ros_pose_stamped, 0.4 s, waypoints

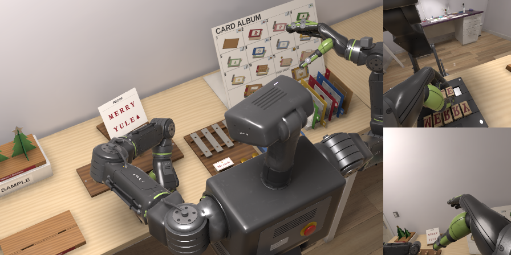R 360 -312 1271, 38 84 -39, 89 -22 40, 96, tips 15 -12 123, 21 106 124, 4 106 125, -13 107 122, -28 104 102. L 379 143 833, -1 44 -90, 100 2 -1, 14, tips 14 -27 124, 15 -67 125, 7 -45 63, -10 -43 56, -22 -42 51. Base. Camera -596 601 2373, 57 -35 -75, -50 -86 2
right_pose: {position: {x: 0.3599, y: -0.3121, z: 1.2705}, orientation: {x: -0.584, y: -0.597, z: -0.517, w: 0.187}}
right_gripper: {position: 0.0960}
right_thumb: {thumb_x: 0.0149, thumb_y: -0.0120, thumb_z: 0.1231}
right_index: {index_x: 0.0211, index_y: 0.1056, index_z: 0.1242}
right_middle: {middle_x: 0.0039, middle_y: 0.1063, middle_z: 0.1253}
right_ring: {ring_x: -0.0125, ring_y: 0.1067, ring_z: 0.1216}
right_little: {little_x: -0.0282, little_y: 0.1044, little_z: 0.1022}
left_pose: {position: {x: 0.3792, y: 0.1430, z: 0.8329}, orientation: {x: -0.683, y: -0.694, z: -0.158, w: 0.165}}
left_gripper: {position: 0.0137}
left_thumb: {thumb_x: 0.0144, thumb_y: -0.0270, thumb_z: 0.1239}
left_index: {index_x: 0.0149, index_y: -0.0666, index_z: 0.1253}
left_middle: {middle_x: 0.0070, middle_y: -0.0448, middle_z: 0.0626}
left_ring: {ring_x: -0.0100, ring_y: -0.0431, ring_z: 0.0557}
left_little: {little_x: -0.0217, little_y: -0.0417, little_z: 0.0510}
base: {forward: 0.0000, left: 0.0000, turn_left: 0.000}

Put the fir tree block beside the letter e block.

right_pose: {position: {x: 0.3597, y: -0.3122, z: 1.2706}, orientation: {x: -0.584, y: -0.597, z: -0.518, w: 0.187}}
left_pose: {position: {x: 0.3799, y: 0.1430, z: 0.8512}, orientation: {x: -0.680, y: -0.697, z: -0.157, w: 0.166}}
left_gripper: {position: 0.0156}
left_thumb: {thumb_x: 0.0145, thumb_y: -0.0256, thumb_z: 0.1238}
left_index: {index_x: 0.0150, index_y: -0.0693, index_z: 0.1252}
left_middle: {middle_x: 0.0069, middle_y: -0.0428, middle_z: 0.0696}
left_ring: {ring_x: -0.0099, ring_y: -0.0411, ring_z: 0.0617}
left_little: {little_x: -0.0217, little_y: -0.0397, little_z: 0.0560}
base: {forward: 0.0000, left: 0.0001, turn_left: 0.000}
